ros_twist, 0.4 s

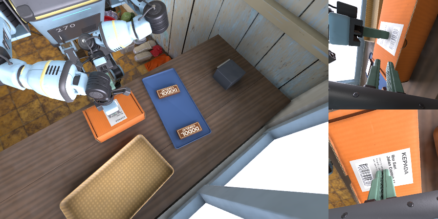R 608 -55 86, 1 -1 -100, 100 -2 1, 3. L 517 -4 120, 90 -3 -44, -44 1 -90, 14. Base. Camera 946 -54 764, -30 27 -91, 54 84 7

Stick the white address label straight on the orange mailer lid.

right_twist: {linear: {x: 0.001, y: 0.001, z: 0.015}, angular: {x: 0.00, y: 0.00, z: 0.00}}
right_gripper: {position: 0.006}
left_twist: {linear: {x: -0.004, y: 0.025, z: 0.005}, angular: {x: 0.00, y: 0.06, z: 0.00}}
left_gripper: {position: 0.014}
cmd_vel: {linear: {x: 0.000, y: 0.000}, angular: {z: 0.000}}
